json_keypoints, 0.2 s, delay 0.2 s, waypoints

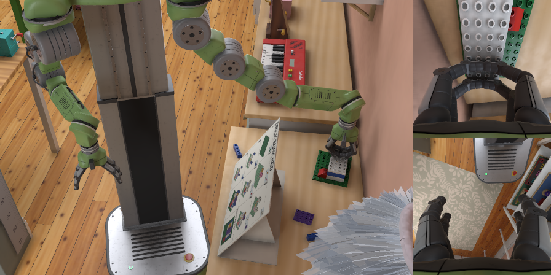R 157 -169 837, 1 0 -100, 0 100 0, 126, tips 18 -74 147, 18 74 147, -18 74 147, -18 -74 147. L 145 730 770, 0 2 -100, -48 -88 -2, 0, tips 19 7 128, 18 -3 128, -18 -4 129, -18 6 128. Base. Camera 1374 14 2109, -72 12 -68, 18 98 -2
{"right": {"points": [156.8, -169.6, 956.8, 157.4, -242.1, 836.5, 157.5, -96.0, 837.1], "thumb": [18.4, -73.9, 146.7], "index": [18.4, 73.7, 146.7], "middle": [-18.4, 73.7, 146.7], "ring": [-18.4, -73.7, 146.7]}, "left": {"points": [144.4, 727.7, 890.3, 139.9, 720.8, 770.2, 149.5, 738.3, 770.5], "thumb": [18.6, 6.6, 128.3], "index": [18.4, -3.5, 128.4], "middle": [-18.4, -4.4, 128.6], "ring": [-18.4, 6.0, 128.3]}, "base": [0.0, 0.0, 0.000]}

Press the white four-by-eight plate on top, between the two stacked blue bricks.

{"right": {"points": [158.5, -164.0, 958.2, 158.3, -237.2, 838.3, 158.3, -91.1, 838.1], "thumb": [18.4, -73.8, 146.7], "index": [18.4, 73.6, 146.7], "ring": [-18.4, -73.6, 146.7]}, "left": {"points": [144.2, 727.3, 889.5, 139.8, 718.5, 769.5, 149.5, 736.0, 769.5], "thumb": [18.6, -4.6, 122.2], "index": [18.4, 13.9, 117.3], "middle": [-18.4, 13.6, 118.5], "ring": [-18.4, -13.1, 118.4]}, "base": [0.2, 0.0, 0.000]}
